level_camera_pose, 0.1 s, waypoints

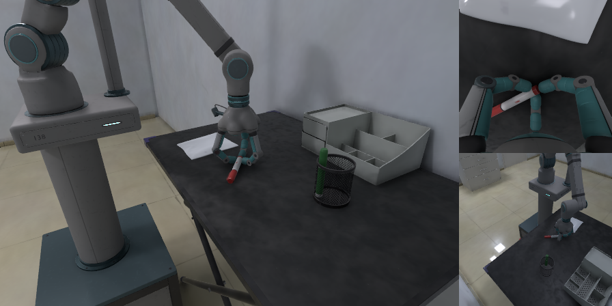R 17 392 748, 0 100 0, 97 0 23, 17, tips 0 -19 159, 15 9 158, -16 10 159. Camera 1129, -2 43 90, 100 4 0
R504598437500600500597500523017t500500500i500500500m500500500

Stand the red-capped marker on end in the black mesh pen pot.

R504596437500600500597500523001t500502499i498499499m503498498
